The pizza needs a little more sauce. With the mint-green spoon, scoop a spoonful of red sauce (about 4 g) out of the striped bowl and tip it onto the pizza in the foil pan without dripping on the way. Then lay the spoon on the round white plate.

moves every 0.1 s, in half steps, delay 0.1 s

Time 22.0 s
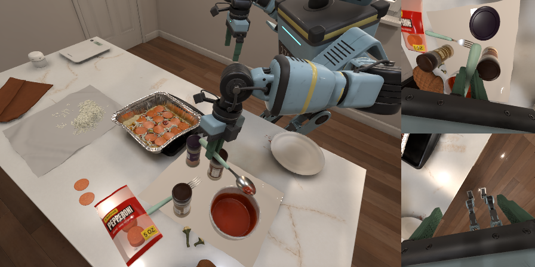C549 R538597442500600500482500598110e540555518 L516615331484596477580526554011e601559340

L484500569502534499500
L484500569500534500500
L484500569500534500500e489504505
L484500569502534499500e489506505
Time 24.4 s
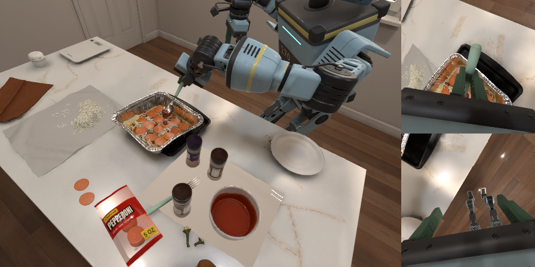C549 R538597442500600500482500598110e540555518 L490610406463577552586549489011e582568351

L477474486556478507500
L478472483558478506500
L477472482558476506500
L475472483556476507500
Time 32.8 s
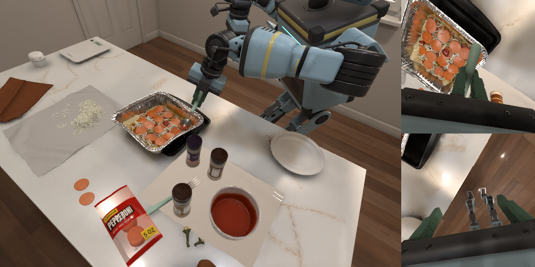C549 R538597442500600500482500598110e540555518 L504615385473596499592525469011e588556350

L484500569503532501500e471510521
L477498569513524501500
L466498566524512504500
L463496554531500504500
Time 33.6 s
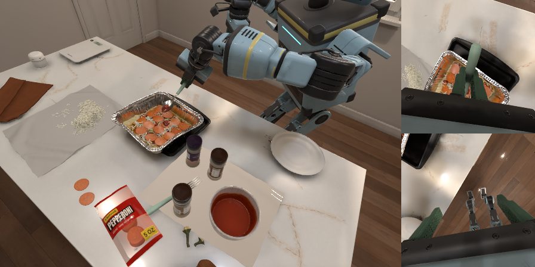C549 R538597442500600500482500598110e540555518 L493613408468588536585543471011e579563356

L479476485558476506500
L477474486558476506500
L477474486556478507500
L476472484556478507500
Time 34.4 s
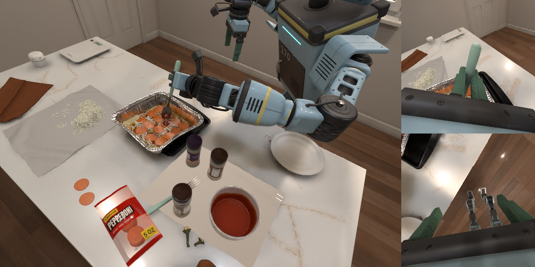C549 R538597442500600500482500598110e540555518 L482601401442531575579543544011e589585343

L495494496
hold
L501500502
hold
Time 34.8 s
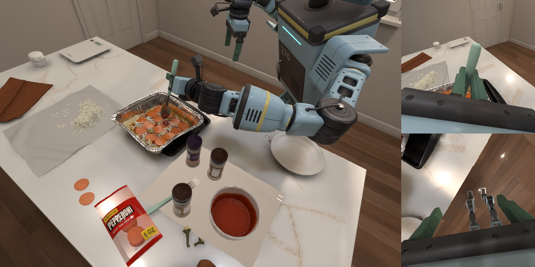C549 R538596442500600500482500598110e540555518 L481599399439523576577539550011e590587342

hold
hold
hold
hold
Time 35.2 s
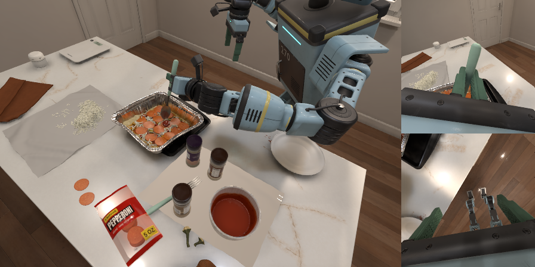C549 R538597442500600500482500598110e540555518 L481599399439523576577539550011e590587342

hold
hold
hold
hold
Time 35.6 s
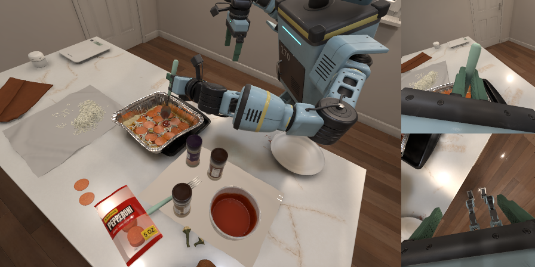C549 R538597442500600500482500598110e540555518 L481599399439523576577539550011e590587342

hold
hold
hold
hold
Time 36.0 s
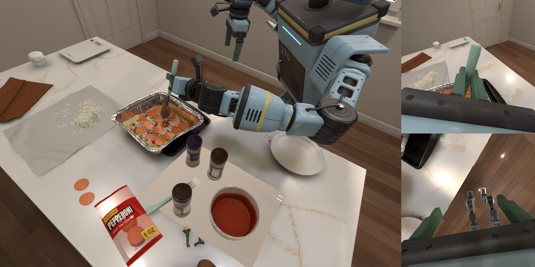C549 R538597442500600500482500598110e540555518 L481599399439523576577539550011e590587342

hold
hold
hold
hold
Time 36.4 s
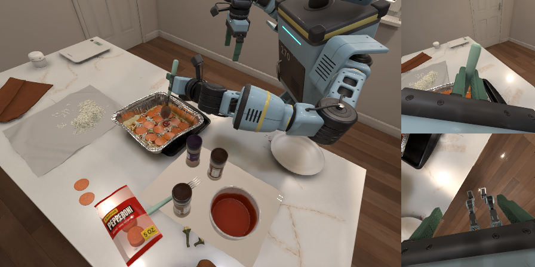C549 R538597442500600500482500598110e540555518 L481599399439523576577539550011e590587342

hold
hold
hold
hold
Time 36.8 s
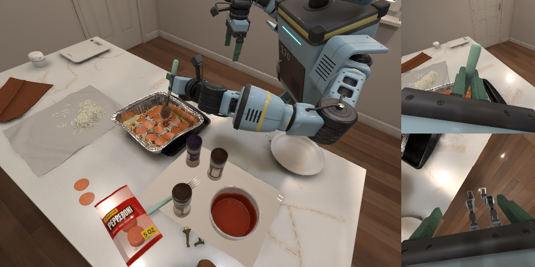C549 R538597442500600500482500598110e540555518 L481599400439523576577539550011e590587342

hold
hold
hold
hold
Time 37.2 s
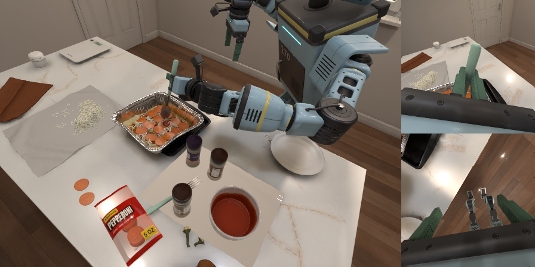C549 R538597442500600500482500598110e540555518 L481599399439523576577539550011e590587342

hold
hold
hold
hold
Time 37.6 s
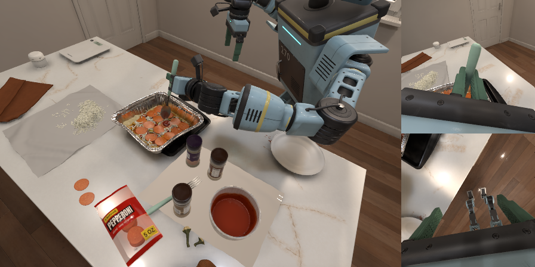C549 R538597442500600500482500598110e540555518 L481599399439523576577539550011e590587342

hold
hold
hold
hold
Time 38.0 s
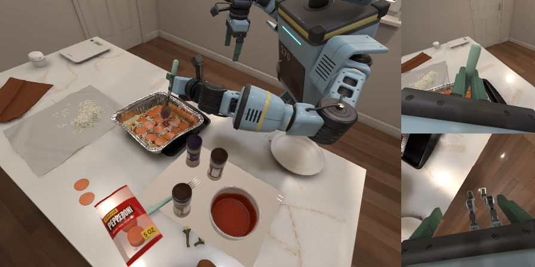C549 R538597442500600500482500598110e540555518 L481599399439523576577539550011e590587342

hold
hold
hold
hold
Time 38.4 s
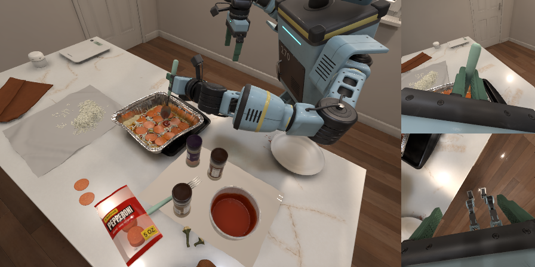C549 R538597442500600500482500598110e540555518 L481599399439523576577539550011e590587342

hold
L508462479501494497500
L516426454500490493500
L525412442498488489500
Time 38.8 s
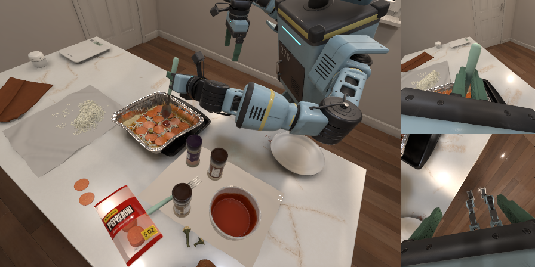C549 R538597442500600500482500598110e540555518 L482594396437524574576538553011e591585341

L527424438500488488500
L531448426500488488500
L540476413500488488500
L545492406500488488500
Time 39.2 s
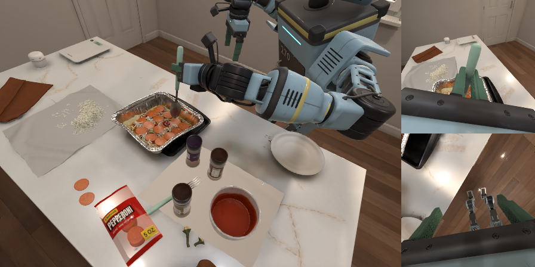C549 R538597442500600500482500598110e540555518 L489580381433530568574532559011e600575337

L546498405498488489500
L546500405498488489500
L545500406500488488500
L546502405500488488500
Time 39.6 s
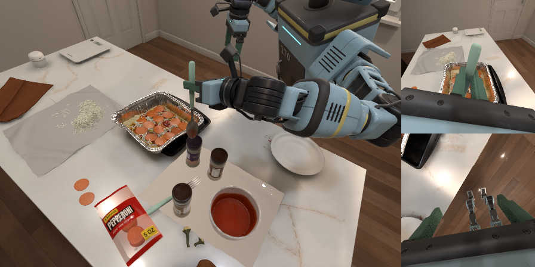C549 R538597442500600500482500598110e540555518 L499579360430536561571526566011e612574332

L547502406500488488500
L547502406500488488500
L546502405498488489500
L545506406498488489500
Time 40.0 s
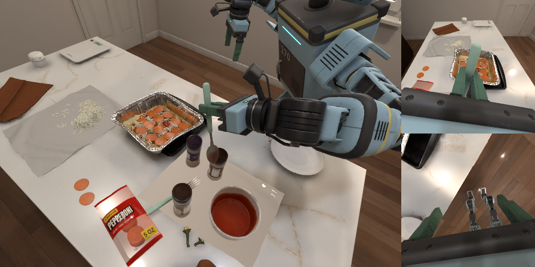C549 R538597442500600500482500598110e540555518 L509580339428543554566520572011e620574330

L542516410500486488500
L531544426499488487500
L520576445497490488500
L505596464496490490500
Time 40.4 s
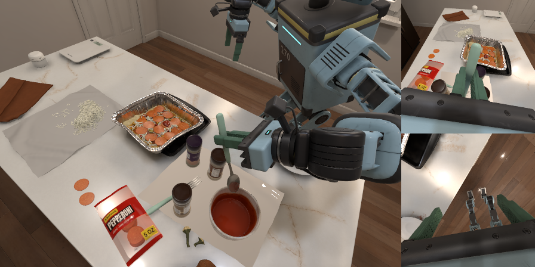C549 R538596442500600500482500598110e540555518 L517587321427550547561515578011e624575329

L498602478496490490500
L495592489498494494500
L497580495501496497500
L497570499503498501500
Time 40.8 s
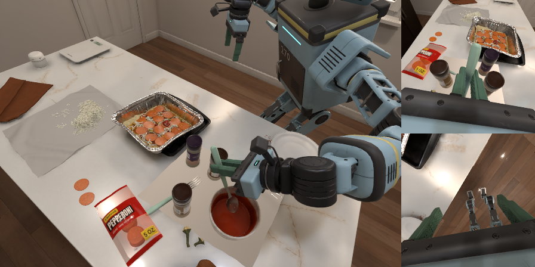C549 R538597442500600500482500598110e540555518 L517608316428554543557513581011e625580328

L496566505499498498500
L496574505476500477500
L499578503451502455500
L504552495439500444500
